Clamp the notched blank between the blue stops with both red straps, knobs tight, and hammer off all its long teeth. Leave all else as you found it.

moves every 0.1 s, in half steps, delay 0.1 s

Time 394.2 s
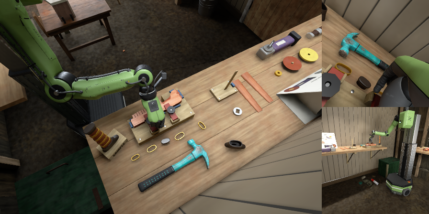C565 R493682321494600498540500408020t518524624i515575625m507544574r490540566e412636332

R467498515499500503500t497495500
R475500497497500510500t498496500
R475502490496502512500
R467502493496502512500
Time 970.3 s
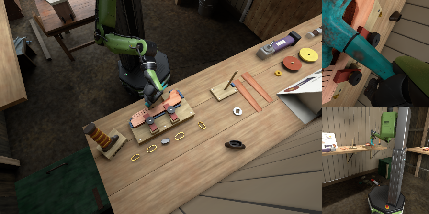C565 R483665330449536422586529458000t534565602i520542563m505540564r490537559e434658419

hold
hold
hold
hold
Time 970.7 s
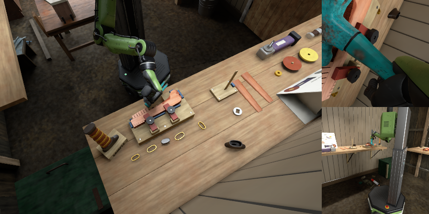C565 R482663329449536422586527457000t534565602i520542563m505540564r490537560e432658419

R567468566512504470500
R639432643527508435500
R670396697534510419500i501505496e640536530
R635398684534508433500e636528527
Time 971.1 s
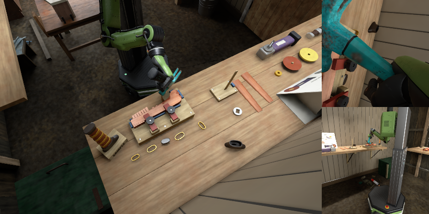C565 R504653352463562431589502455000t534565602i520542563m505540563r490537558e447661423

R524480531506498494500e529514501
R402570353473488557500m500510499e403482475
R310628275462482593500e333468471
R276622294464476598500e336454481
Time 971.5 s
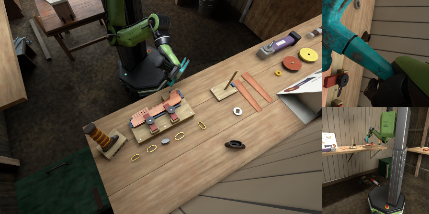C565 R497657342457550425589513457000t534565602i521542563m505540563r490537558e446662422

R387552413484486550500e418476493
R503492509503500499500r499506486
Ri499505496r499506490e480488496
Re490500497
